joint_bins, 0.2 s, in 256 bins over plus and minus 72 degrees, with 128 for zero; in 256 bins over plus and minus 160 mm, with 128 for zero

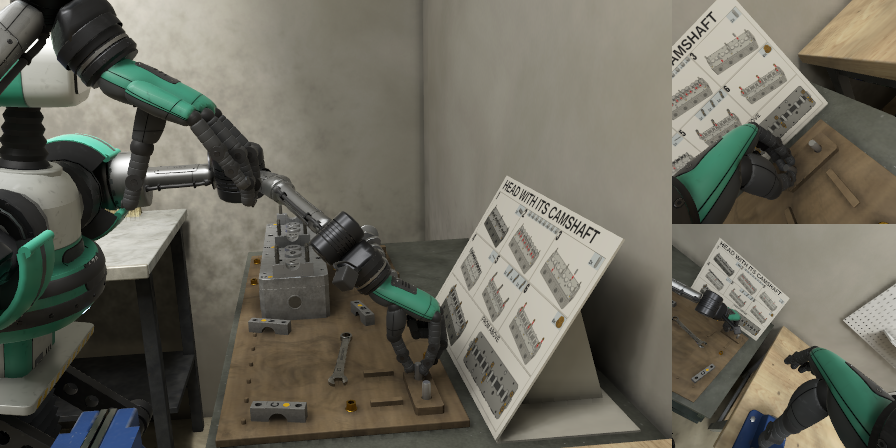R joints 141 84 -76 122 -79 105 -141, 351 -318 1214, 1 0 -100, 100 1 1, 96, tips 15 -12 123, 21 106 124, 4 106 125, -13 107 122, -28 104 102. L joints 103 4 -103 71 60 -60 70, 618 -104 898, 5 -1 -100, -98 17 -5, 5, tips 15 -33 124, 24 -53 125, 6 -54 126, -10 -40 66, -21 -39 60. Torso joints 216. Base. Camera 465 -941 1341, 5 97 -26, 100 -6 -5

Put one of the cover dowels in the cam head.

128 128 128 128 128 128 128 255 128 128 128 128 128 128 128 128 128 128 128 128 128 128 128 128 128 128 129 128 128 128 0 129 123 126 128 129 128 127 131 127 128 128 127 128 128 127 128 128 128 128
